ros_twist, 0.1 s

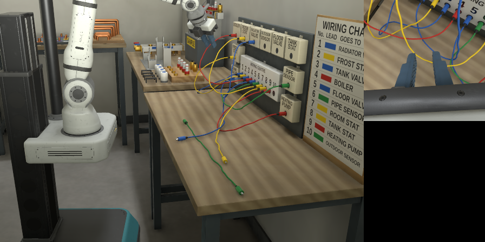R 572 165 283, 40 44 -80, 74 -68 -1, 23. Base. Camera 417 -1463 526, 2 94 -33, 100 -2 0

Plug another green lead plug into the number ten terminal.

twist: {linear: {x: -0.086, y: -0.151, z: -0.126}, angular: {x: 0.00, y: -0.01, z: 0.68}}
gripper: {position: 0.023}
cmd_vel: {linear: {x: 0.000, y: 0.000}, angular: {z: 0.00}}
